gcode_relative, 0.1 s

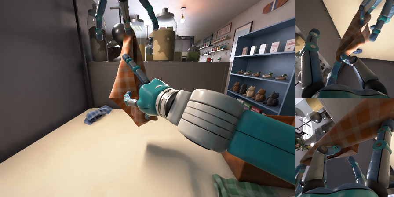R 489 96 238, 74 68 0, -64 69 -34, 29, tips 0 -21 123, 93 0 111, 0 21 123, -96 0 109. L 505 117 396, 57 0 -82, -76 -36 -53, 0, tips 0 -4 121, 76 0 122, 0 -12 126, -75 0 122. Base. Head 9 17. Camera 169 14 316, 94 14 -30, 15 -99 0

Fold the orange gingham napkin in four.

T1 G91 G1 X1.3 Y2.4 Z0.4 A0.0 B0.0 C0.0 S30.1
